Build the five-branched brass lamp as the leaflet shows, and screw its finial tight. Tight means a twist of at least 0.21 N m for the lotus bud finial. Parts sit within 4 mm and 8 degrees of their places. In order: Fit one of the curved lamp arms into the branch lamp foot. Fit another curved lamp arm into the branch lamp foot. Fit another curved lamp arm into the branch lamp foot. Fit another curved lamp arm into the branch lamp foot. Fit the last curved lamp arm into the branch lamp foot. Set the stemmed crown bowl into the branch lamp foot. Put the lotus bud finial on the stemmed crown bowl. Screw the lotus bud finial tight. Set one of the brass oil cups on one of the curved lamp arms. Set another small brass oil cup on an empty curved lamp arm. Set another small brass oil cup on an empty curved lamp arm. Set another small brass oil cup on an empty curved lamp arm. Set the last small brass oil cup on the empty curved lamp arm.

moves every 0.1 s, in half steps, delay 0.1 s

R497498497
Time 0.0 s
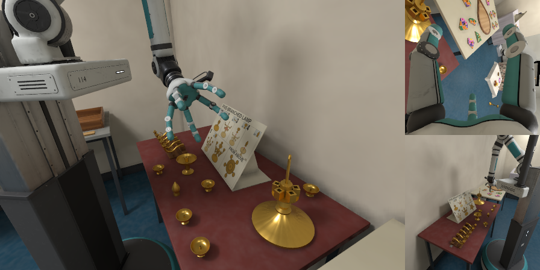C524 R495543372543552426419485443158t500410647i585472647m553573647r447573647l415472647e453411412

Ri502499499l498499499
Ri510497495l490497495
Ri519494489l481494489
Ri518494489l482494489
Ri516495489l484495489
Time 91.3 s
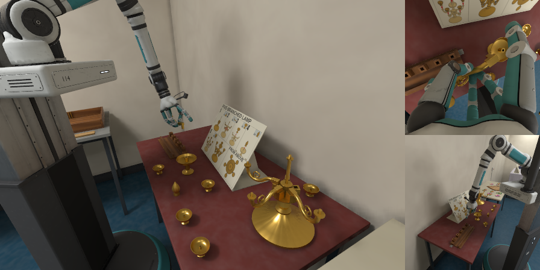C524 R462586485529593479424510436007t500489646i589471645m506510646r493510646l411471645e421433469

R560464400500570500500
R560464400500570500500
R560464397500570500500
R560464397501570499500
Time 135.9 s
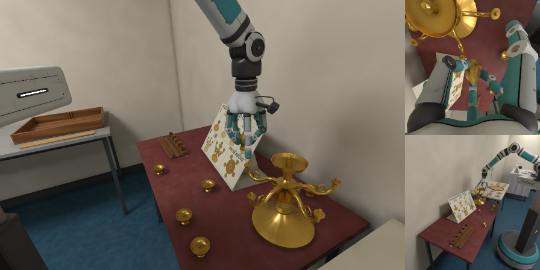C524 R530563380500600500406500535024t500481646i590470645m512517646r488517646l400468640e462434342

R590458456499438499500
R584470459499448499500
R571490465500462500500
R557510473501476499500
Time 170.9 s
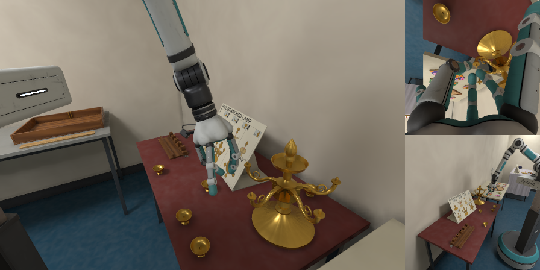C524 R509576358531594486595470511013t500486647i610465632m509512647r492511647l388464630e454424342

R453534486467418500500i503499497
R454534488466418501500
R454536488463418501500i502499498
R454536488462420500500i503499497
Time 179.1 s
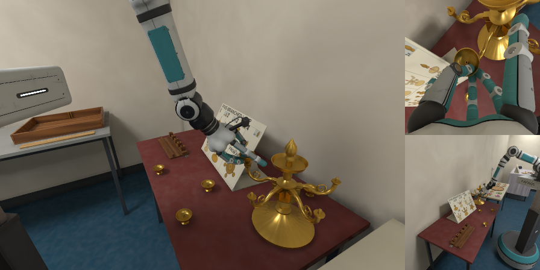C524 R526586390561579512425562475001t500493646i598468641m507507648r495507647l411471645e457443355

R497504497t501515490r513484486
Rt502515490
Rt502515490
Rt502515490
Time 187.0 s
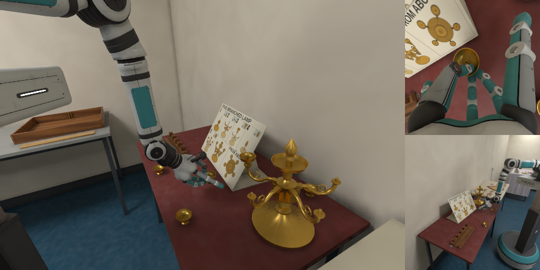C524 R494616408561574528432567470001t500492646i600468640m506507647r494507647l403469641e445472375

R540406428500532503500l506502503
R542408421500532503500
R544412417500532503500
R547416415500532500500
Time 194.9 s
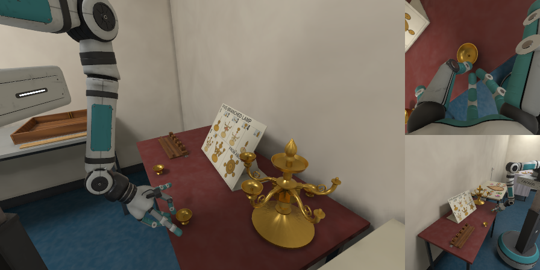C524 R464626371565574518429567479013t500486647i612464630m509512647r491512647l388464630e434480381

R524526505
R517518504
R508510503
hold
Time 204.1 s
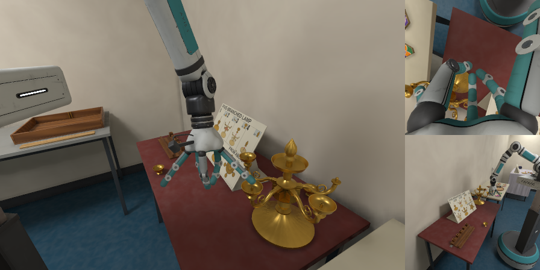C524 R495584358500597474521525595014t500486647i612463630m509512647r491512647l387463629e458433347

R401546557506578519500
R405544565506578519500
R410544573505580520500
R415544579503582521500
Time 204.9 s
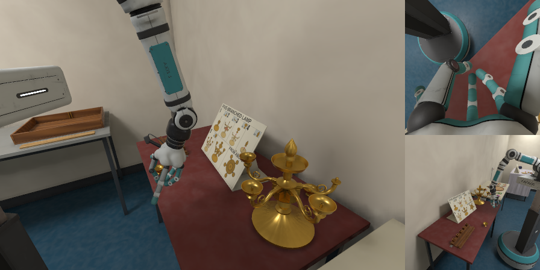C524 R456604391459591506590539519014t500486647i612463630m509512647r491512647l387463629e456451361

R463536609502588526500
R475534609502586526500
R483532607504580526500
R491530597506572524500
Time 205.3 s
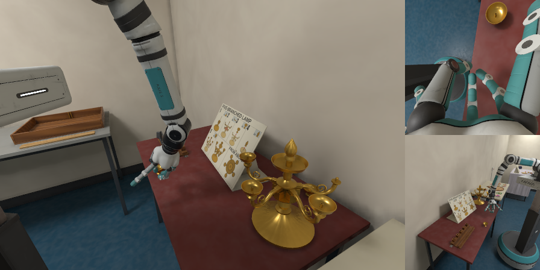C524 R448611416456583533575555463014t500486647i612463630m509512647r491512647l387463629e453464368

R493530582505556520500
R490532566505538514500
R488532549505522509500
R484530533
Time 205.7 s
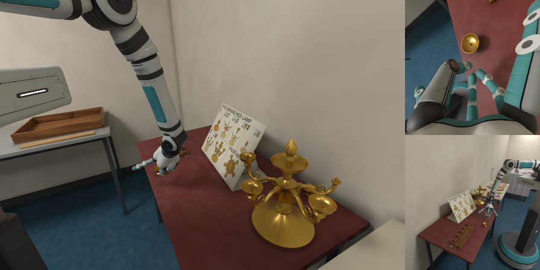C524 R447618435462576553545565439014t500486647i612463630m509512647r491512647l387463629e449475372

R488522519
R493510507
hold
hold
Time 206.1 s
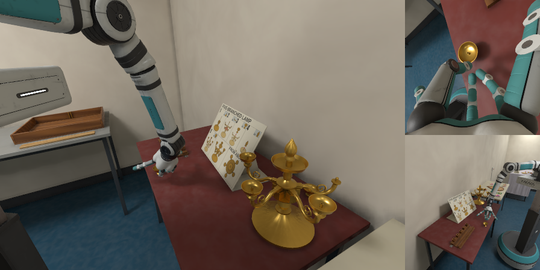C524 R444623440462574555541567438014t500486647i612463630m509512647r491512647l387463629e446482374

hold
hold
R494508505
R489518512501500499500
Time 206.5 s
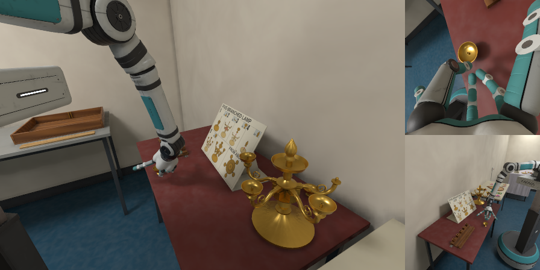C524 R444623441463574555541567438014t500486647i612463630m509512647r491512647l387463629e446482374

R485526519
R483528523
R484526518
R488520514
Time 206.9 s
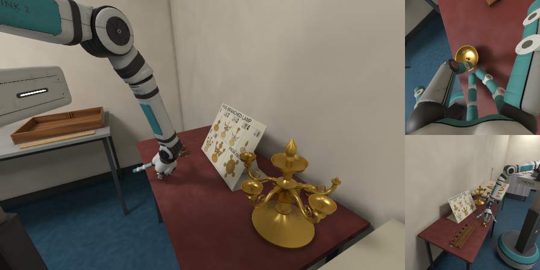C524 R441629445463574555542567438014t500486647i612463630m509512647r491512647l387463629e443488375

R493510507
hold
hold
hold
Rt500502500m499498500r502498500
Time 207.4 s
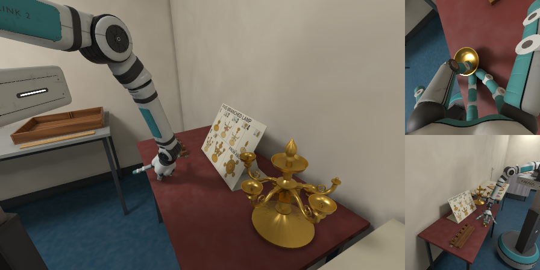C524 R440632447463574556542567438014t500486647i612463630m509512647r491512647l387463629e442492376

Rt500506500m497496500r504495500
Rm497495500
Rt500506499m496495499r504494499
R499498499t500500499m495494501r505493501
Rt500502499m496496501
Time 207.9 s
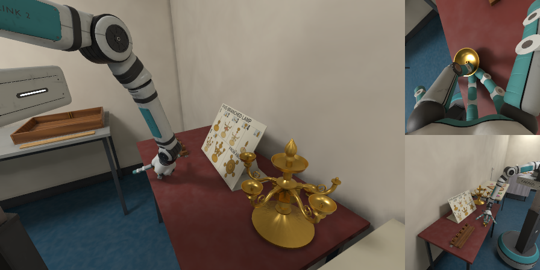C524 R440632447463574556542567439005t500490647i612463630m507508648r493508648l387463629e442492376

Rt500509495i498501502m495494495r506494494l502500501
Rt500516491i494502505m492491489r509490488l504501504
R499496499t500519488m490488487r511488485l506502505
R499484499t500517489i494502505m490488489r510488488l506502505
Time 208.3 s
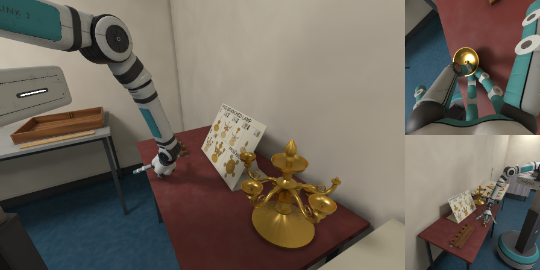C524 R440632447463574556542567439002t500491647i610464631m506507648r494506649l389464631e442492376

R501468499t500515490i494502505l506502505
R514450498500502500500i494502505r510487490l506502505
R530438497i494502504l506502504
R553428496500506500500i494502504l506502504
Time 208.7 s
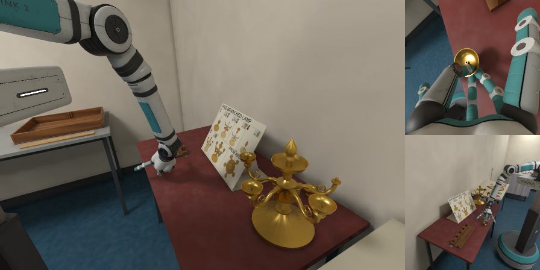C524 R442626447463574556541567438002t500492646i603467637m506507647r494507647l396466637e443486376

R573422491500512500500i494502504r509488491l505502504
R586420487497518500500i494502504m490487490l506502504
R591420485497522500500l504502503
R596422483497526500500t500515490i498501501l500501500
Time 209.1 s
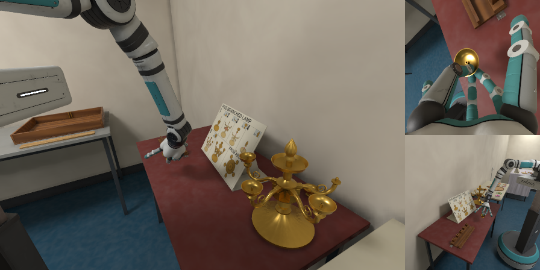C524 R457610445469575558536566434002t500493646i596469642m506507647r494507647l402468641e449471372

R596424481497528500500l499500499
R595426476497528500500
R595428474497526500500i499500500m489487489l501500500
R598428471497526500500i498500501r509489492l503500501
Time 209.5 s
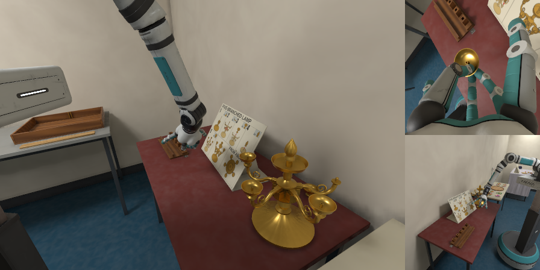C524 R478593441481576562521565427002t500493646i594470643m506507647r494507647l404469642e455457364

R598430468499528501500i498501501l504501502
R598434465500528500500i497501501l504501502
R598436462497528500500i498501501l504501502
R597436458497526500500
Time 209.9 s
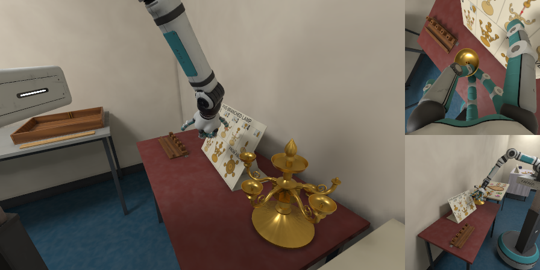C524 R501578434494577564505564424002t500493646i591471644m505507647r494507648l407470644e460447355

R597438455497526500500
R597442450497528500500
R596444448497528500500
R595450444499528501500
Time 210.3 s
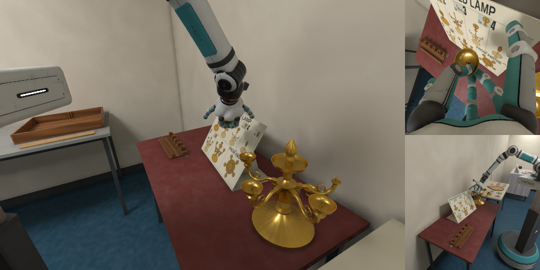C524 R523566424506578562489562423002t500493646i590471645m505507647r494507648l410470645e463440346

R595452438499528501500i499500500m489486488r509490492l501501500
R593458432497528500500
R593460430497528500500
R590466424499528501500
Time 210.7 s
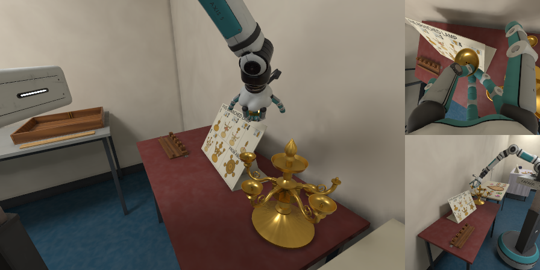C524 R545556410518579558472561426002t500493646i589471645m505507647r494507648l411471645e466437338

R588474418499528501500
R582486412499526501500t499516490m488486488r508491493
R580496409500526500500
R574510403500528500500
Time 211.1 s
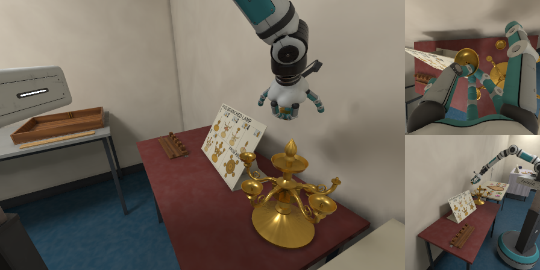C524 R565551393528580553456560433002t500493646i589471645m505507647r493507648l411471645e471439330

R567524401497528500500
R556544406497526500500
R544560417499524501500
R529570433499520501500
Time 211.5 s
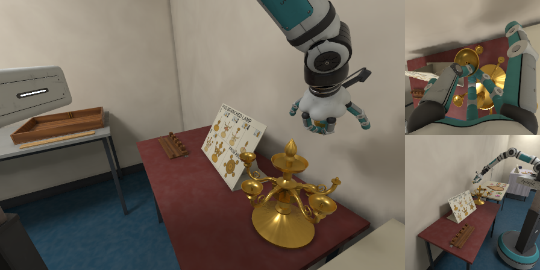C524 R581557371538581545443559442002t500493646i589471645m505508647r493508648l411471645e476446322

R518574451500514500500
R509570471500508500500t499516489m488485487
R502564482499506499500t499516489
R499552490t499516489r508491494
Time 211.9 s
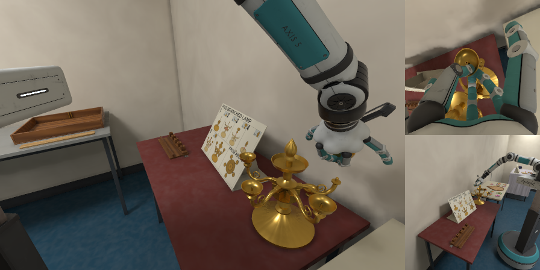C524 R586573360541582541436557449002t500493646i589471645m505508647r493508648l411471645e481459318

R496540496t499516490
R496520498t499516490
R499504499t498515490
Rt498515489r509491493
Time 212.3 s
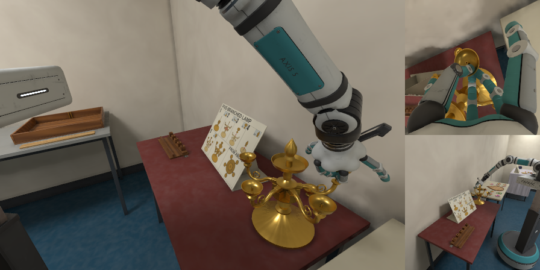C524 R586582359542582539436557449002t500493646i589471645m505508647r493508648l411471645e482466319

R496498498t498515489
Rt498515489m487485486
Rt498516490
R496496498501500499500t498516490
R496500498507500496500t498516490
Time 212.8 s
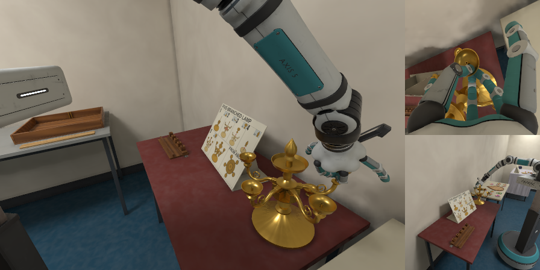C524 R586583359542582539436558449002t500493646i589471645m505508646r493508648l411471645e482466319

R496502496510500493500t498516489m492487491r509492493
R496500496509500495500t498516489
R497498497t498516488r509491493
R497502497t498516489m490486490
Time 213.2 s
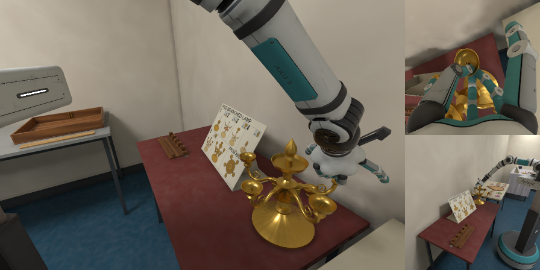C524 R586583359545578544438562452002t500494646i589471645m506508647r494508648l411471645e482466317

R497504497501500499500t498516489
R499504499t498516489m489486489
R497506500t498515490
R496508498t498515489
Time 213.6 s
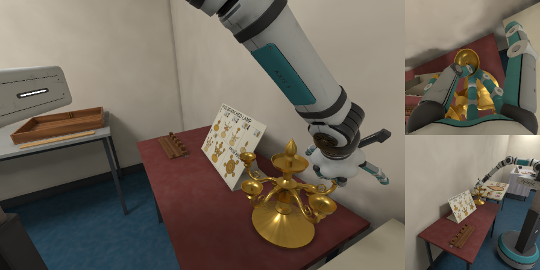C524 R586584359545577544438563453002t500494645i589471645m505508647r494509648l411471645e483468317

R496508498t498515490m488486488
R496504498t498515490
R496502498t498515490
Rt498515490m488486488
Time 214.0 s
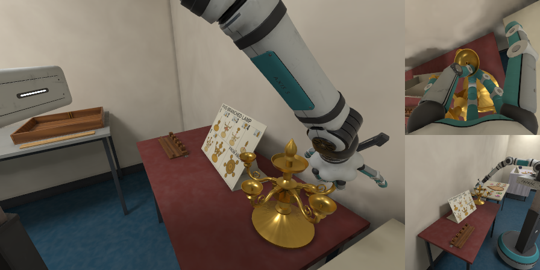C524 R586587359545577544438563453002t500494645i589471645m505508647r493508648l411471645e483470317

Rt498516489m491487490
R497498497t498516489m491486490
Rt498516489
Rt498515490
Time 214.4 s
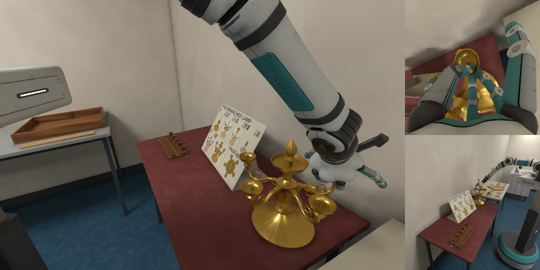C524 R586587359545577544438563453002t500494645i589471645m505508647r494508648l411471645e483470317

Rt498515489m490486489
Rt499512492m492490492r507493495
Rt500504498m497496498r502498499
Rt500499500m500501500r500501500
hold
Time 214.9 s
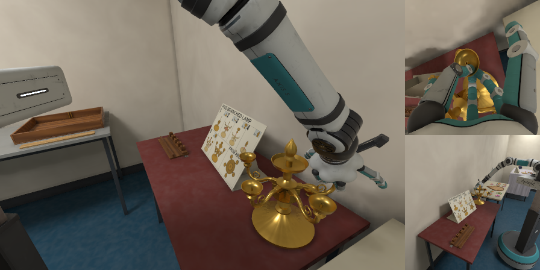C524 R586587359545577544438563453003t500493646i589471645m506509647r493509648l411471645e483470317

Rm500500499r500501499
Rt500500499m500501499r500501499
Rt500498499m502502499r498502499
Rt500496499m502503500r498503500
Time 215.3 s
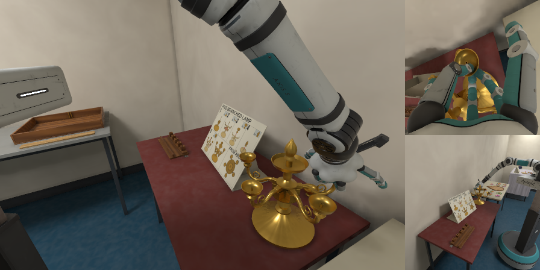C524 R586587359545577544438563453006t500491646i589471645m507510647r492510648l411471645e483470317

Rt500496500
Ri508497496m501501500r499502500l492497496
Rt500498501i513496492r500500499l484495491
Ri513496492l484495491
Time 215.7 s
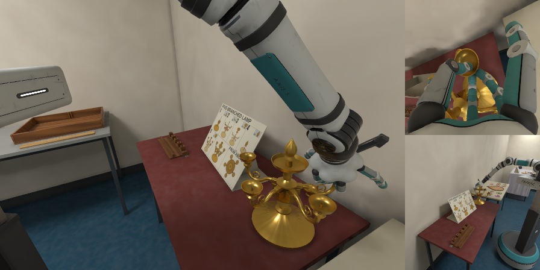C524 R586587359545577544438563453013t500487645i591470644m509512647r490513648l410471644e483470317

Rt500499501i512496492l488496492
hold
Ri505498496l497499497
Rl496499497
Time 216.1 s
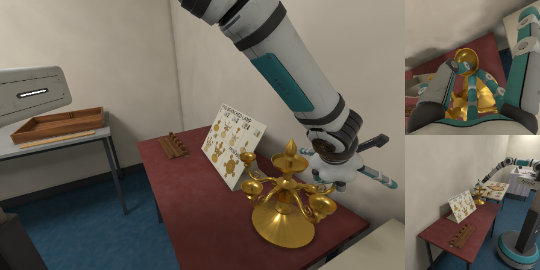C524 R586587359545577544438563453014t500486646i606465635m509512646r491512647l393465634e483470317

R496496498i501500499l497499497
R493490495
R489482491l497499497
R484474485i503499498l494498494
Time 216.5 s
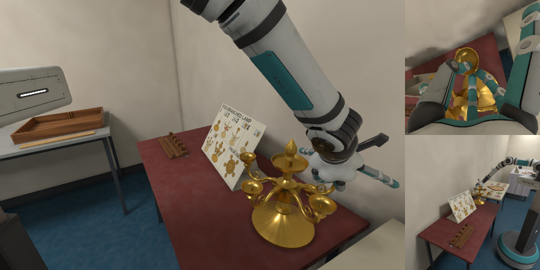C524 R585586359545577544438563453014t500486646i608465633m509512646r491512647l394466635e483469317

R481472482t500499500i504499497
R482472484r501500500
R485478487i501499498l493498494
R490486492l494498494
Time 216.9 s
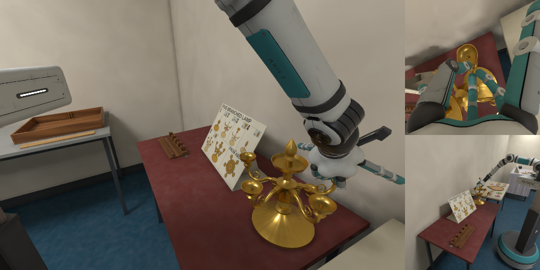C524 R582581356545577544438563453014t500485646i612464630m509512646r491512647l392465633e482461316

Ri501499499l496498496
R496496498i502500498l497499497
Rl497499497
Ri502500498
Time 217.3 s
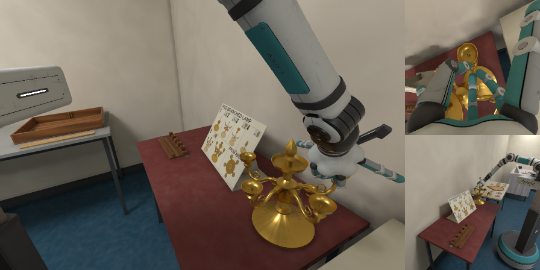C524 R582580355545577544438563453014t500485646i611464631m509512646r492512647l389464631e482459315

R497498497
Rt500499500i502499497m501501500r499501500l497499497
Ri493502506l500499500
Ri492503507l508502507
Ri492503507
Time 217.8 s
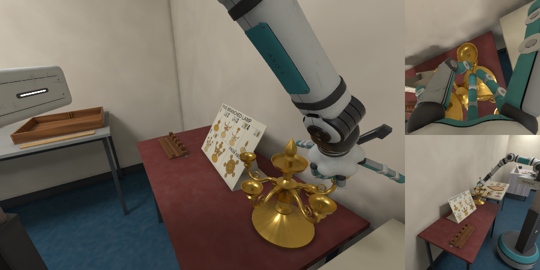C524 R582580355545577544438563453015t500484646i611464630m509513646r491513647l388464630e482459315

Ri492503506l508503507
Ri491503506l508503506
Ri491503506l508503506
Ri491503505l509503506
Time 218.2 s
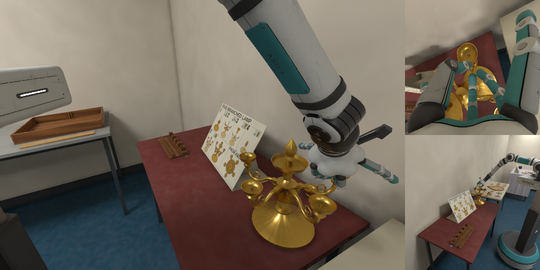C524 R582580355545577544438563453016t500484646i601468639m509513646r491513647l398466638e482459315

Ri491503505l509503505
Ri491503505l509503505
Ri491503504l509503505
Ri490503504l509503504
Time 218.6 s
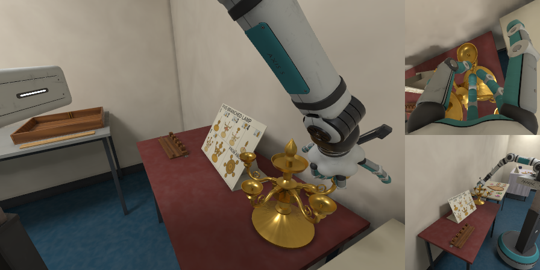C524 R582580355545577544438563453016t500484646i590471645m509513646r491513647l409470645e482459315

Ri490503504l509503504
R496496498i490503503l505502502
R493486495499498499500i490503503l505502502
R488472489493492495500i490503503l504502501
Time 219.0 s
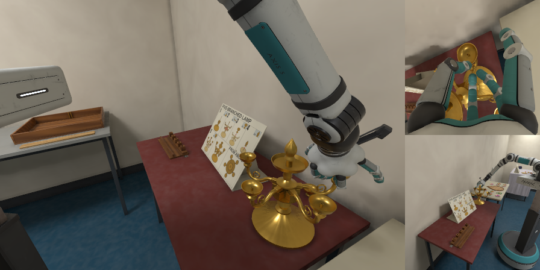C524 R582580355545577544438563453016t500484646i579475649m509513646r491513647l418473650e482459315

R482460484479474486500i491503502l504501501
R480454481464456478500i493502501l503501501
R480456481457444474500l504501501
R480460481453438472500i496501500
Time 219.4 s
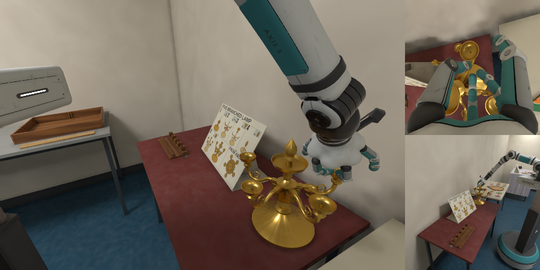C524 R579572352545580541455560434016t500484646i568478652m509513646r491513647l423475651e479450315

R480466481449434473500i496501500
R480466481450432475500i496501500l503501500
R478470479453432478500i496501500
R476472476451432479500i497501500l503501500
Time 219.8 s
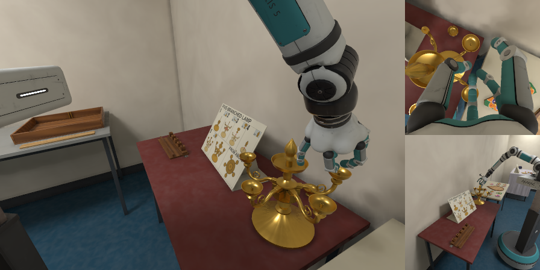C524 R575565348543584532506533406016t500484646i563479652m509513646r491513647l427476652e476440315

R474474475451430482500i497501500l504501500
R474474475453430484500i497501499l504501500
R474480472454430485500l504501500
R473482470454430488500i498501499l504502500
